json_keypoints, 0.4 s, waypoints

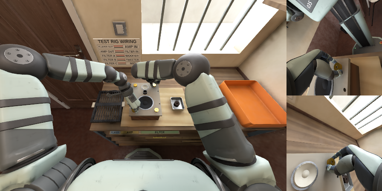R 575 -75 123, 0 0 -100, 66 -75 0, 10, tips 13 24 104, 13 56 105, 6 37 53, -9 36 47. L 380 56 123, 0 0 -100, 71 70 0, 11, tips 13 -22 104, 13 -55 105, 6 -38 53, -9 -36 47. Base. Head 0 55. Camera 128 1 635, 57 0 -82, 0 -100 0
{"right": {"points": [574.9, -75.1, 243.4, 565.0, -63.8, 123.4, 585.1, -86.6, 123.5], "thumb": [12.5, 23.9, 104.2], "index": [12.6, 56.5, 105.1], "middle": [5.6, 37.2, 53.2], "ring": [-8.5, 35.7, 46.5]}, "left": {"points": [379.2, 55.6, 243.1, 390.9, 66.8, 123.2, 368.5, 44.8, 123.1], "thumb": [12.6, -22.4, 104.3], "index": [13.1, -55.1, 104.7], "middle": [5.8, -37.7, 53.1], "ring": [-8.5, -36.0, 46.9]}, "base": [0.0, 0.0, 0.000], "head": [0.001, 0.960]}

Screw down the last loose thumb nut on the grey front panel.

{"right": {"points": [573.9, -75.5, 244.0, 558.4, -72.5, 123.9, 591.2, -77.3, 124.1], "thumb": [11.8, 21.3, 104.4], "index": [12.5, 57.8, 105.1], "middle": [5.7, 37.3, 53.2], "ring": [-8.5, 35.8, 46.4]}, "left": {"points": [378.6, 56.5, 241.9, 380.1, 73.7, 121.9, 376.8, 39.8, 121.9], "thumb": [12.8, -20.5, 104.4], "index": [13.1, -56.9, 104.7], "middle": [5.8, -37.7, 53.0], "ring": [-8.5, -35.8, 47.3]}}
